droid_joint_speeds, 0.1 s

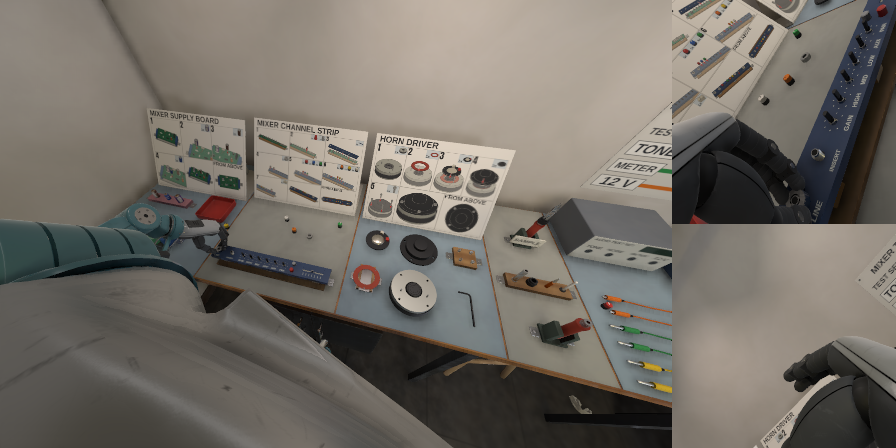R joints 9 44 20 106 121 -59 37, 438 -300 448, 0 100 10, 100 0 2, 96, tips 15 -12 123, 21 106 124, 4 106 125. L joints -49 44 41 92 93 -47 -56, 208 574 56, 0 0 -100, -98 21 0, 11, tips 16 -32 124, 24 -59 126, 6 -58 125. Torso joints 428. Base. Head 35 50. Camera 97 44 641, 53 37 -77, 57 -82 0

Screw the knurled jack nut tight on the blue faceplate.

[0.00, 0.00, 0.01, 0.00, 0.00, 0.00, 0.00, 0.00, 0.000, 0.000, 0.000, 0.000, 0.000, 0.000, 0.000, 0.000, 0.000, 0.58, 0.53, -0.43, -0.84, 0.48, -1.16, -1.87, 1.00, -0.006, 0.021, 0.006, 0.000, 0.000, 0.000, 0.001, -0.011, -0.003, 0.000, 0.000, 0.000, 0.00, 0.00, 0.00]
